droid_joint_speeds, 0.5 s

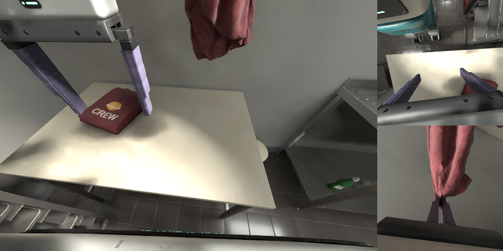R joints 156 18 -103 72 -91 62 -128, 561 -56 789, 97 17 -17, -17 99 -1, 8. L joints 139 41 -102 111 132 -97 69, 336 160 384, 0 0 -100, 0 100 0, 128. Torso joints 405. Base. Head 2 49. Camera 148 3 550, 65 2 -76, 3 -100 0

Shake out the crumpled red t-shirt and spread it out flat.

[-0.10, 0.22, -0.03, 0.62, -0.37, -0.03, 0.50, 0.97, 0.00, 0.01, 0.00, 0.01, 0.00, 0.00, 0.00, 0.00, 0.001, 0.000, 0.000, 0.000, 0.00, 0.00]
